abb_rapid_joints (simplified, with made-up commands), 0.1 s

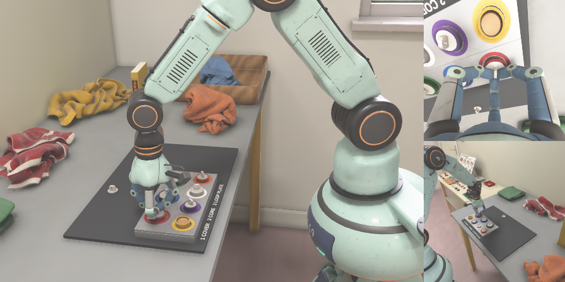R joints 3 24 108 1 40 -22, 456 -27 43, 0 0 -100, 95 31 0, 2, tips 0 -9 132, 10 7 133, -6 4 132. Torso joints 279. Base. Camera 484 840 633, -17 -88 -44, -98 20 -3
MoveAbsJ [3.4,24.1,108.1,0.8,40.0,-22.0], v10, fine, tool0;
g_MoveTo 2.3;
Set_thumb [0.0,-8.6,132.4];
Set_index [9.6,6.9,132.6];
Set_middle [-5.9,3.8,131.6];
Set_torso [278.8];
Set_base [0.0,0.0,0.0];

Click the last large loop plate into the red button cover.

MoveAbsJ [3.3,25.6,108.1,0.6,38.6,-21.9], v60, fine, tool0;
g_MoveTo 0.0;
Set_thumb [1.0,2.2,124.8];
Set_index [-5.4,-5.2,119.1];
Set_middle [5.6,-3.2,121.5];
Set_base [-0.1,0.1,0.0];
